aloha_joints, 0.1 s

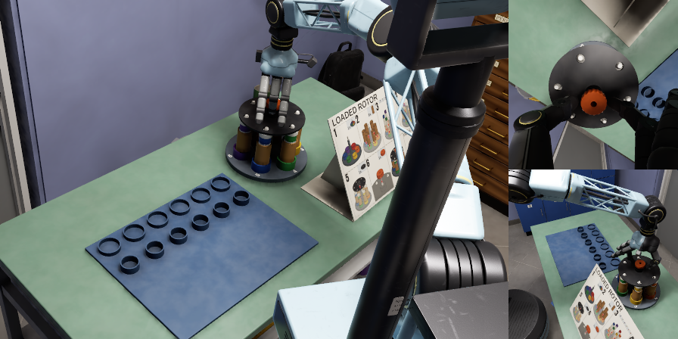R joints 15 66 36 55 -36 69 -143, 951 1 1066, -1 -1 -100, -93 36 0, 51, tips 0 -39 175, 30 124 157, 0 36 178, -30 124 157. Torso joints 666. Camera -465 525 2007, 74 -26 -62, -25 -96 10
[0.258, 1.150, 0.628, 0.952, -0.621, 1.205, -2.491, 0.34, 0.000, -0.039, 0.175, 0.030, 0.124, 0.157, 0.000, 0.036, 0.178, -0.030, 0.124, 0.157, 0.666]

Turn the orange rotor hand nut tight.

[0.258, 1.150, 0.627, 0.952, -0.621, 1.205, -2.489, 0.28, 0.000, -0.035, 0.175, 0.030, 0.124, 0.158, 0.000, 0.031, 0.178, -0.030, 0.124, 0.157, 0.666]
